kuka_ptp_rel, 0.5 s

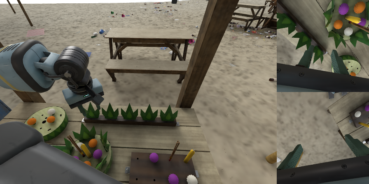R joints 9 118 31 128 -57 86 -132, 325 -327 336, 0 0 -100, 0 100 0, 110. L joints 115 71 -90 133 -91 95 -60, 361 317 205, 6 9 -99, -85 53 0, 44. Torso joints 464. Base. Head 23 42. Camera 154 32 568, 68 29 -67, 39 -92 0

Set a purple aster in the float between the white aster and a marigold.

R: PTP_REL {A1 -0.18, A2 0.04, A3 -0.06, A4 0.03, A5 -0.07, A6 -0.13, A7 0.01}
L: PTP_REL {A1 2.42, A2 -22.28, A3 1.28, A4 0.04, A5 5.33, A6 0.91, A7 24.29}
